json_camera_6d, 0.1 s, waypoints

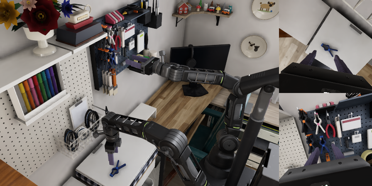R -45 -178 1267, -85 -32 42, 53 -51 68, 50. L -139 343 1285, 0 81 58, 17 -57 80, 73. Camera 2064, 0 -81 -59
{"right": {"position": [-0.045, -0.178, 1.267], "rotation": [0.000, -0.799, -0.601, 0.526, -0.511, 0.680], "gripper": 0.050}, "left": {"position": [-0.139, 0.343, 1.285], "rotation": [-0.985, -0.100, 0.139, 0.171, -0.574, 0.801], "gripper": 0.073}}

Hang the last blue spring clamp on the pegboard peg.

{"right": {"position": [0.009, -0.191, 1.302], "rotation": [-0.020, -0.800, -0.600, 0.525, -0.519, 0.675], "gripper": 0.050}, "left": {"position": [-0.138, 0.355, 1.297], "rotation": [-0.998, 0.037, -0.051, -0.063, -0.586, 0.808], "gripper": 0.060}}
